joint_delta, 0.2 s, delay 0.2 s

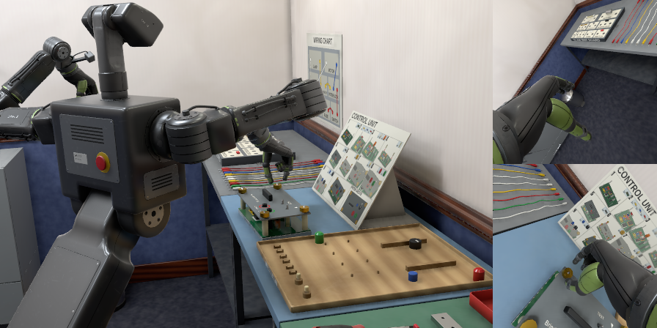R joints 100 23 -110 99 59 -79 105, 541 -86 101, 0 -1 -100, 93 -37 1, 21, tips 15 22 124, 15 72 125, 7 43 74, -10 40 66, -21 39 60. L joints 107 104 -64 117 86 -99 30, 300 501 321, -1 0 -100, -94 -35 1, 96, tips 15 12 123, 21 -106 124, 4 -106 125, -13 -107 122, -28 -104 102. Torso joints 358. Base. Camera -821 -1066 579, 75 61 -25, 62 -78 -5

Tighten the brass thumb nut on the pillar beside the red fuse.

R492496497497492502505501t500500500i500500500m500500500r500500500l500500499 B500500500
